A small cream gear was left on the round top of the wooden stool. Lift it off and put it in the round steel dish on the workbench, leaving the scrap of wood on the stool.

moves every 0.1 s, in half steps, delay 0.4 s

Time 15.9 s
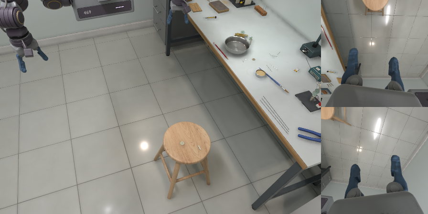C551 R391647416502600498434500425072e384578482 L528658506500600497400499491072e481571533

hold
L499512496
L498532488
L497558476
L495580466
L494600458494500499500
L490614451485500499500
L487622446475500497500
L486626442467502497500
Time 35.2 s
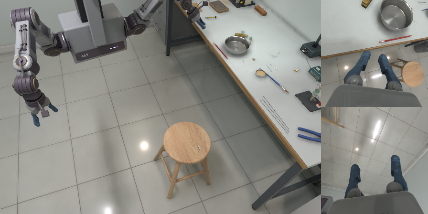C551 R392695391502600498443500418072e378625456 L576705573567574493491499400019e515629538

L480538482
L467562468e529526480
L459580459e537534480
L449598457500494500500e542540485
L444612456500488502500
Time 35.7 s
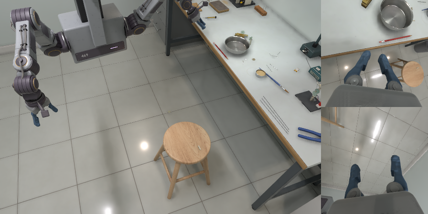C551 R392695391502600498443500418072e378625456 L575706572567574493491500400019e516629537

L439620461500482502500
L438624464500480502500
L436626468498478502500
L438626474498478502500
L439628480498478502500
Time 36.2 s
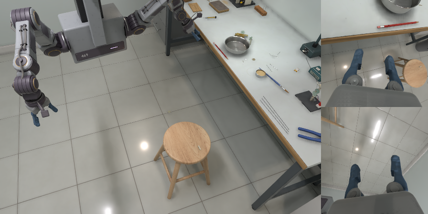C551 R392695391502600498443499418072e378625456 L566724565567574496494500400055e524637535

L440628488501478504500
L442630493501478504500
L443630499500478502500
L444630505498478502500
L443632512498478502500
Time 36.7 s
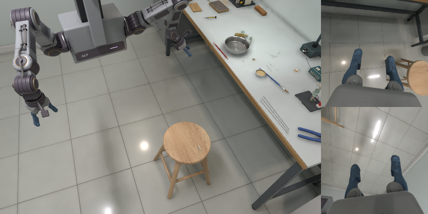C551 R392695391502600498443499418072e378625456 L554749559566575505509499400055e534653545

L445632519498478502500
L446632525501476504500
L447632529501476504500
L448630533501478504500
L449630539498478502500e423624554
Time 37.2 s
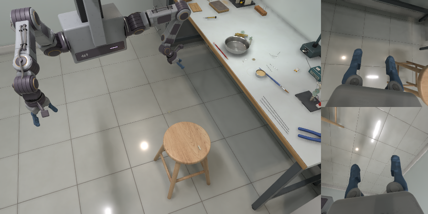C551 R392695391502600498443500418072e378625456 L544775560564576514523499403055e535680562

L450628543498478502500e413618546
L452622544498478502500e411608532
L456612544498480502500e409596523
L461596539501484504500e419578512
L469576531500488502500
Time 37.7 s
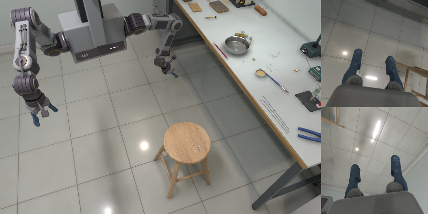C551 R392695391502600498443500418072e378625456 L535802566560576524538500407055e523706574

L479548518500492502500
hold
hold
hold
L498502500
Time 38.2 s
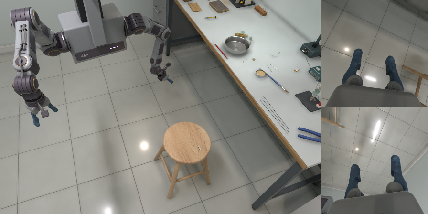C551 R392695391502600498443499418072e378625456 L527822574556577531549500413055e508721577

hold
hold
hold
R500504500 L500504500
R500510500e500510500 L500510500e502508500
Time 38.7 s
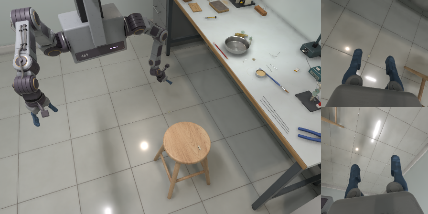C551 R392695391502600498443500418072e378625456 L526824574555577532550500413055e507722577

R500520500e500520500 L500518500e502518502
R500528500e500530500 L500528500e502528502
R500536500e500538500 L502538502e502536502
R500546500e500546500 L500546502e500546500
R500556500e500552500 L500556500e498554498
R500564500e500556498 L500564500e493562497
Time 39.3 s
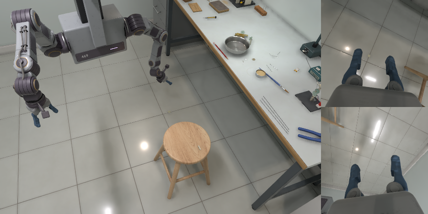C551 R392697391502600498443500418072e378628455 L526826574555577532550500413055e507725577

R500566500e500558498 L500566500e493564497
R500564500e500558498 L500564500e495562497
R500560500e500558500 L500560500e498558498
R500558500e500558500 L500558500e500556500
R500558500e500558500 L500558500e500556502
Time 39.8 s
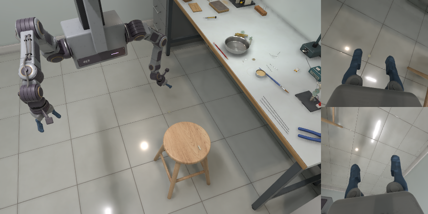C551 R392708391502600498443500418072e378638455 L526837575555577532550500413055e506735576

R500558500e500558500 L500558500e500558502
R500558500e500558500 L500558500e500558500
R500556500e500558500 L500556500e502556500
R500558500e500558500 L500558500e500558500
R500556500e500558500 L500556500e502556502
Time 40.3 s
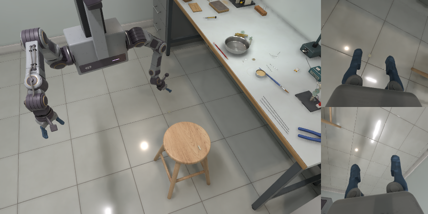C551 R392721391502600498443500418072e378649455 L526850575555577532550500413055e506747576

R500560500e500558500 L500560500e500558500
R500558500e500558500 L500558500e500558500
R500558500e500558500 L500558500e500556500
R500556500e500556500 L500556498e500554502
R500554500e500556500 L500554500e502554502
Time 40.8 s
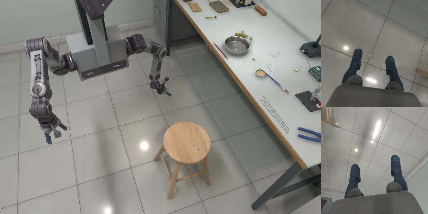C551 R392731391502600498443500418072e378660455 L526860575555577532550500413055e506758576

R500556500e500556500 L500556500e500556500
R500556500e500556500 L500556500e500556500
R500556500e500556500 L500556500e500556500
R500556500e500556500 L500556500e500554502
R500558500e500556500 L500558500e500556500
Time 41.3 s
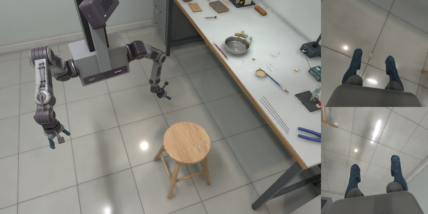C551 R392742391502600498443500418072e378672455 L526871575555577532550500413055e506769576

R500556500e500556500 L500556500e500556502
R500556500e500556500 L500556500e500556500
R500554500e500556500 L500554500e500554502
R500554500e500556500 L500554500e502554502
R500558500e500558500 L500558500e500558500
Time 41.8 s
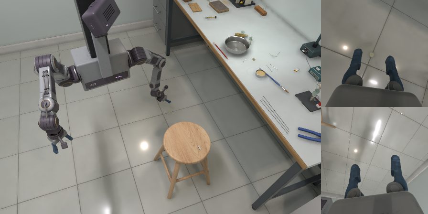C551 R392755391502600498443500418072e378683455 L526884575555577532550500413055e506781576

R500558500e500558500 L500558500e500558500
R500558500e500558500 L500558500e500558500
R500556500e500558500 L500558500e500556500
R500558500e500558500 L500558500e500558500
R500556500e500558500 L500558500e500556500
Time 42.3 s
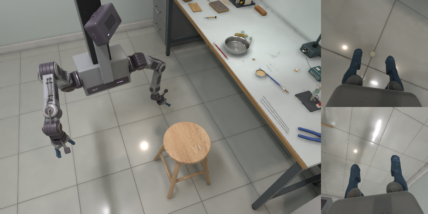C551 R392765391502600498443500418072e378694455 L526894575555577532550500413055e506792576

R500558500e500558500 L500558500e500558500
R500556500e500558500 L500556500e502556502
R500552500e500558502 L500550500e505552503
R500544500e501554504 L500544500e509544506
R500534500e501542504 L500534500e507536505
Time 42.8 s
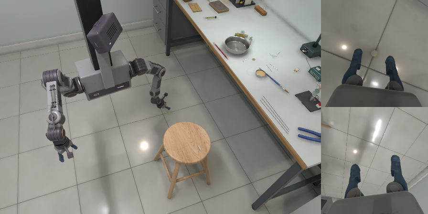C551 R392776391502600498443500418072e378705455 L526905575555577532550500413055e506803576

R500524500e500530502 L500526500e505526503
R500514500
R500508500
hold
hold
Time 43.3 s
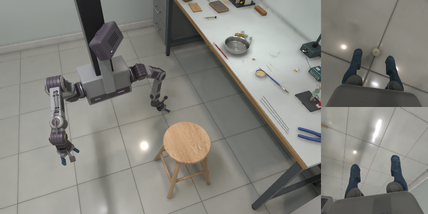C551 R392784391502600498443499418072e378715456 L526913575555577532550500413055e507811577

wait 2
L510512500497500505485
L518522500493500507500
L527530501492500510500
L527534501494500511500
L523534502496500509500
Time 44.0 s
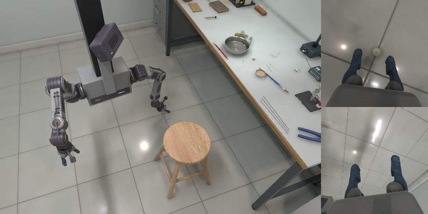C551 R392785391502600498443500418072e378716456 L526914575555577532550500413055e507812577

L517532503
L511526502
L507522503
L504514501
hold
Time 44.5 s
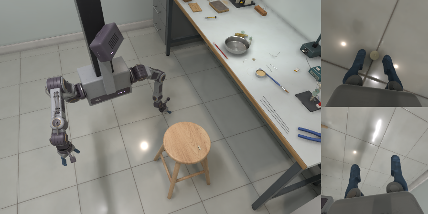C551 R392785391502600498443500418072e378716456 L531921575550582528550500413040e506815575

hold
hold
hold
L502502502500500500490
L502502502500500500490
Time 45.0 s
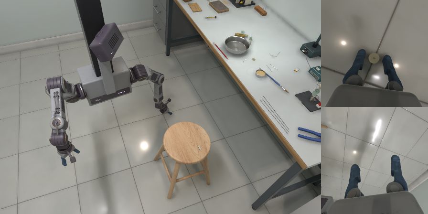C551 R392785391502600498443500418072e378716456 L532923575549582528550500413040e504817573

L502502502500500500490
hold
L502502500500500500490
L502502500500500500490
hold
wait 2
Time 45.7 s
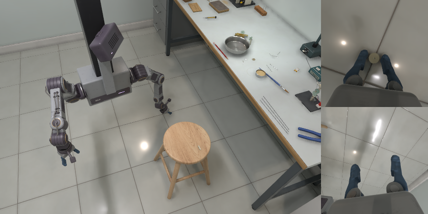C551 R392785391502600498443500418072e378716456 L532923575549582528550500413030e505817574

hold
L502502502500500498493
L502502502500500498504
hold
L502502500500500500500
